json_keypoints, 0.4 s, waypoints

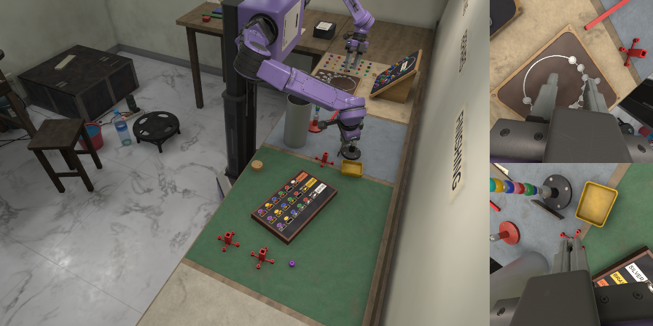R 484 -354 157, 0 39 -92, 60 -74 -31, 5. L 378 243 133, 0 -38 -93, -75 -61 25, 38. Base. Camera 546 -1312 930, -31 64 -70, 90 43 -1
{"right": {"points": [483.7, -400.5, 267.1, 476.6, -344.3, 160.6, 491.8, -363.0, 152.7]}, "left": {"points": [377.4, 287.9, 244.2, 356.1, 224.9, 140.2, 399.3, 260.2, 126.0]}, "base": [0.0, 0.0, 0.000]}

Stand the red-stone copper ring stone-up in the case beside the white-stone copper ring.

{"right": {"points": [456.4, -550.0, 238.9, 448.0, -523.4, 121.8, 464.9, -534.6, 119.8]}, "left": {"points": [349.3, 373.3, 216.8, 336.8, 328.0, 102.7, 362.5, 378.9, 94.2]}}
